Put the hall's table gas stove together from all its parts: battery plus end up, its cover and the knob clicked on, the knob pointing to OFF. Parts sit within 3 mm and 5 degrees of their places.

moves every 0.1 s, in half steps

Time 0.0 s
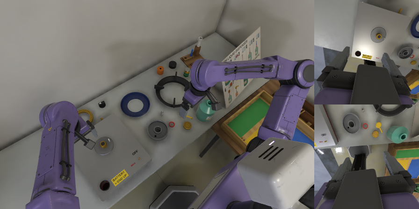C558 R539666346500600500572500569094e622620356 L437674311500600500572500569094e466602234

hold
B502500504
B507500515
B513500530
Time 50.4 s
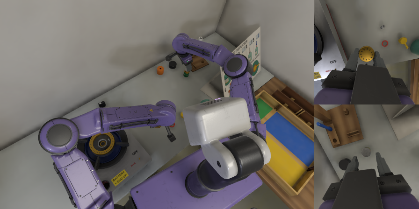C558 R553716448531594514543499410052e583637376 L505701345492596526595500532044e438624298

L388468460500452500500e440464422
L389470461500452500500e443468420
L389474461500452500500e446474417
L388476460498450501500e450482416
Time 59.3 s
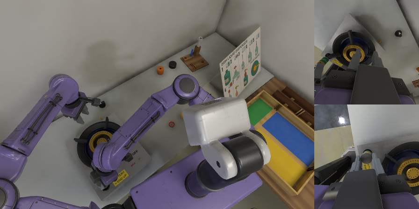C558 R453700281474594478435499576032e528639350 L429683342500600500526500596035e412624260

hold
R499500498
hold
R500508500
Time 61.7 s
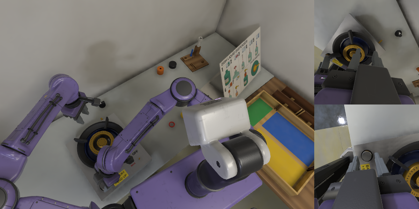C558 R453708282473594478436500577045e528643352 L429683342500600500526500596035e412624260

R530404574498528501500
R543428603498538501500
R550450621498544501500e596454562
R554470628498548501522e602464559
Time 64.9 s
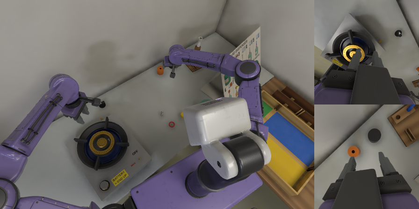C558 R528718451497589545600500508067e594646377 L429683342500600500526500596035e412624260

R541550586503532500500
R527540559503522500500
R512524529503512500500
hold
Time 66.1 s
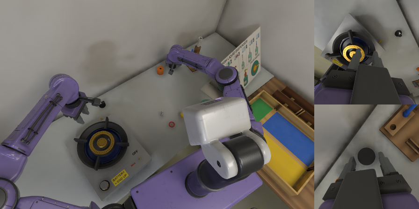C558 R534734468504588547600500492067e580658378 L429683342500600500526500596035e412624260

R501520510
hold
R500502503
hold
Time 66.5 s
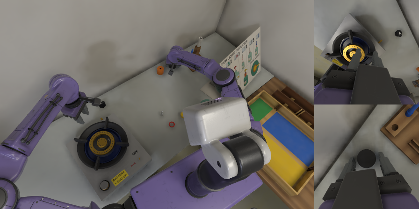C558 R534736469504588547600500492067e578660378 L429683342500600500526500596035e412624260

hold
R500500500500500500460
R500500500500500500460
R500500500500500500460
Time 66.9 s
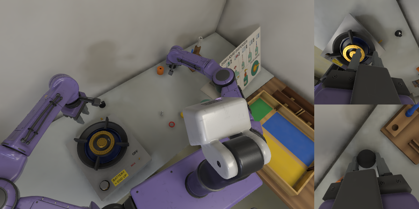C558 R534736469504588547600500492049e578660378 L429683342500600500526500596035e412624260

R500500500500500500490
R499496498500500500490
R499474496500500500490
R498448491500498500500e525470502
R488418471500490500500e548448500
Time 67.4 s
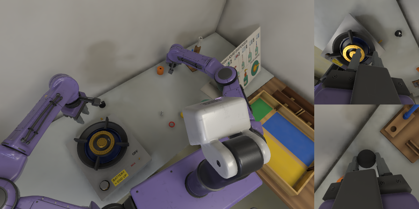C558 R534731468503588547600500493049e579658378 L429683342500600500526500596035e412624260

R477402446500482500500e567440497
R463402418500474500500
R454412399500468500500
R448426386500464500500
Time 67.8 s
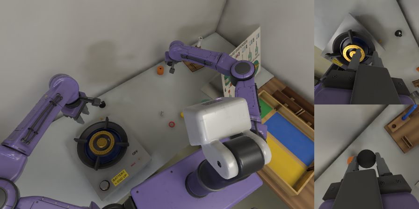C558 R528715455496588548600500508049e591647377 L429683342500600500526500596035e412624260

R446438380499460498500
R443446377497460500500e549470483
R443454374497458500500e536478487
R442458370497458500500e532484488
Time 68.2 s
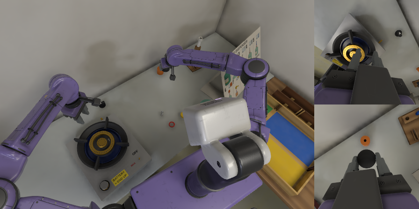C558 R518706434485588545595500531049e600641375 L429683342500600500526500596035e412624260

R441462368500458500500
R441466366500458500500
R439468367500458500500
R441472366497456500500e496482495
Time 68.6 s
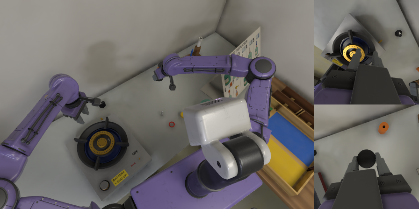C558 R508700412475588541585500553049e603637373 L429683342500600500526500596035e412624260

R441476366497456500500e490486498
R440478364499456498500e482484500
R440480364500456500500e472482501
R441482363500456500500e467482502
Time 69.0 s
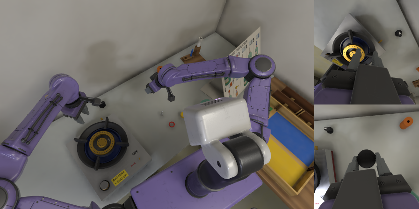C558 R498696390466588533569499573049e600634373 L429683342500600500526500596035e412624260

R441484363498456501500e459482501
R441486363497456500500e452482502
R442488364497456500500e443482502
R442490364500456500500e438484501
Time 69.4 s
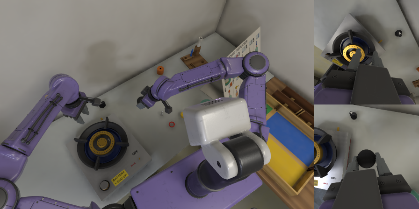C558 R488694367459588523548500588049e592631373 L429683342500600500526500596035e412624260

R444492363500456500500e429484498
R443494362500456500500e422486496
R443494362498456501500e417490493
R443498362498456501500e411494490
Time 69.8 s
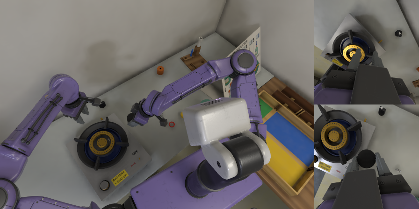C558 R478693344455588512524499597049e579628372 L429683342500600500526500596035e412624260

R444500363498456501500e407498485
R444504363498456501500e403502481
R444504363498458501500e401504475
R445508362498458501500e399510469
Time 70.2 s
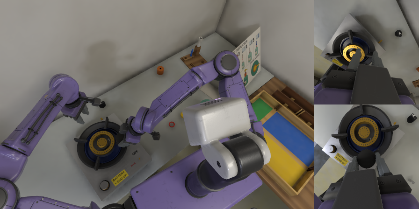C558 R469694321453588500499499600049e563628369 L429683342500600500526500596035e412624260

R445512362498458501500e396518463
R447518363500456500500e397526458
R447524366500456500500e398534453
R446534369498458501500e401540448
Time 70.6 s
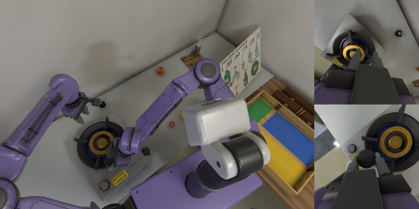C558 R460697298455589488474499597049e545631362 L429683342500600500526500596035e412624260

R450546376498462501500e407548446
R461556404498470501500
R475558435498478501500
R485542468
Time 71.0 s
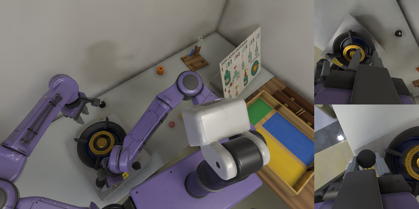C558 R453706282458589480458500591049e532638354 L429683342500600500526500596035e412624260

R494524487
R499508498
hold
hold
hold
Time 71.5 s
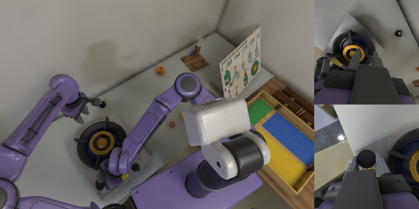C558 R453708281458588480457500590049e530640353 L429683342500600500526500596035e412624260

hold
R501512502
R501526504
R503538503e494520500
R501542502e494526502
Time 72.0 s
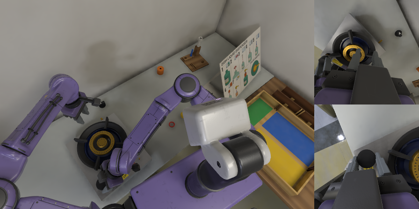C558 R453711281458588480457500590049e530642354 L429683342500600500526500596035e412624260

R500538500
R500532500
R500526500
R500520500
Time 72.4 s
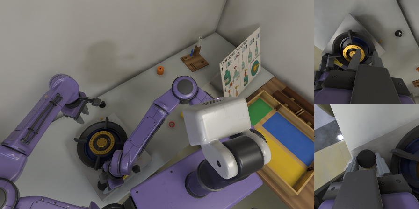C558 R453717281458588480457500590049e529645354 L429683342500600500526500596035e412624260

R500514500
hold
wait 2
R500508500
R497514500
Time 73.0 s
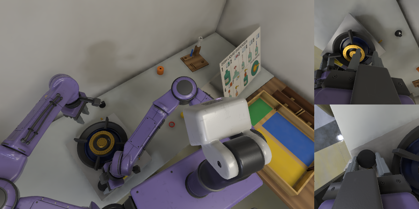C558 R453718281457588480457500590049e529645353 L429683342500600500526500596035e412624260

R497518500
R496522498502500499500
hold
hold
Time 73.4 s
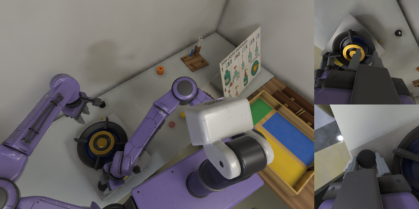C558 R453718281457588479457500590049e529646353 L430683342500600500526500596035e412624260

hold
R497512500
R498504501
R500500503
R500498503
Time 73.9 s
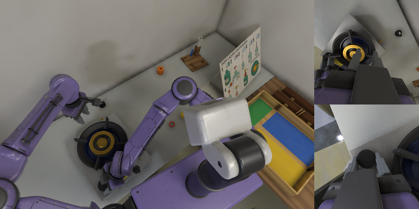C558 R453718281457588480457500590049e529645353 L429683342500600500526500596035e412624260

hold
hold
R500498503500500500512
hold
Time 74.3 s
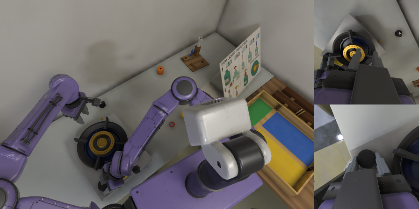C558 R453718281457588480457500590060e529645353 L429683342500600500526500596035e412624260

hold
hold
R502496499 L500502503500498500500
R503476500e505492503 L500516521500488497500
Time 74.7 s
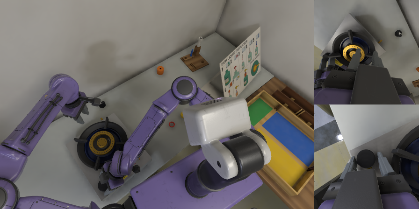C558 R453718281458588480457500590061e529645353 L429683342500600500526500597035e412624260

R508452506502500499500e512482508 L500532545499474496500
R520424520502498496500e527466519 L501554577498456491500
R536406538505496493500e543452528 L502572599498442489500
R554406556505494490500e561450540 L502584615501434489500
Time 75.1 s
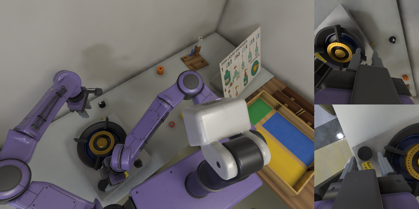C558 R457705285460590481456499590061e533640356 L429692355505600499500501600035e415626270

R570418571507492486533e575454546 L502588618504432489500
R582436582508490482500e584464551 L501592616505432488500
R589450590510488481500e589474550 L499594615506434489500
R594464593510488481500e596480549 L500600612506436489500
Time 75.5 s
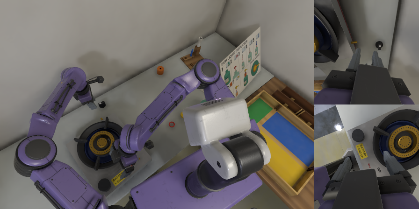C558 R470694299469594483451500587094e546633364 L429708374512599504462501593035e421634288

R597476599510488481500e598488545 L499602605506440492500
R598486600513488481500e601490539 L499596584508452493500
R599492602513488481500e600496532 L500582558507466496500
R600498599514488480500e600498527 L499552533
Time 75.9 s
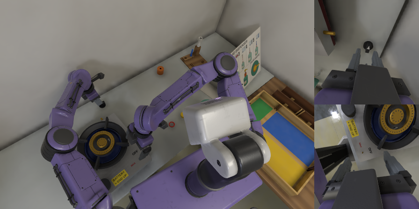C558 R486692316479597487445499583094e563632371 L429723388514599510440500580035e429647301

R600504599513488478500e599504522 L499526514503492500500
R600510599514488480500e600508517
R599514602513490481500e600512511
R598520600513490481500e599516507
